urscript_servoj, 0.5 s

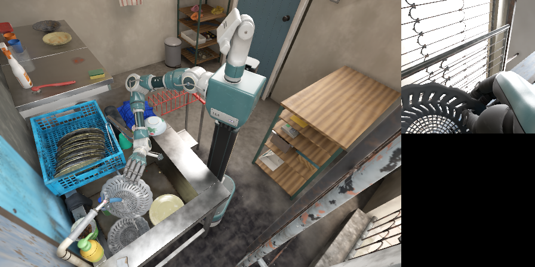R joints 12 68 -54 111 68 46 -43, 505 -187 444, 93 24 -27, 13 49 86, 0, tips 17 56 120, 21 67 124, 4 66 124, -12 63 121, -28 66 109. Torso joints 733. Base. Camera 771 194 1251, -61 -26 -75, -48 87 9
servoj([0.2028, 1.1883, -0.9482, 1.9339, 1.1891, 0.8071, -0.7477])
rq_move(255)
set_thumb([0.017, 0.056, 0.120])
set_index([0.021, 0.067, 0.124])
set_middle([0.004, 0.066, 0.124])
set_ring([-0.012, 0.063, 0.121])
set_little([-0.028, 0.066, 0.109])
set_torso([0.733])
set_base([0.000, 0.000, 0.0000])

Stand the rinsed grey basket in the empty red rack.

servoj([0.1576, 1.0994, -0.9313, 1.9214, 1.2488, 0.8925, -0.7956])
set_thumb([0.017, 0.067, 0.112])
set_index([0.020, 0.054, 0.120])
set_middle([0.004, 0.061, 0.123])
set_ring([-0.012, 0.062, 0.120])
set_base([0.000, 0.000, 0.0003])
